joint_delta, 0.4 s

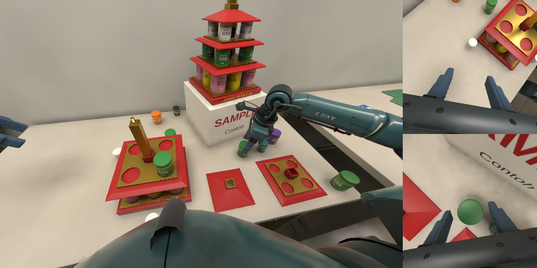R joints 71 64 -73 115 -95 81 -11, 427 -245 807, 10 18 -98, 87 -49 0, 67. L joints 105 86 -85 103 -64 87 -40, 415 382 973, 25 -44 -86, -87 -50 0, 60. Torso joints 265. Base. Head -10 44. Camera 110 -14 1196, 71 -12 -69, -17 -99 0

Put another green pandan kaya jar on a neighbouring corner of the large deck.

R472498487494474469495469 B500500500
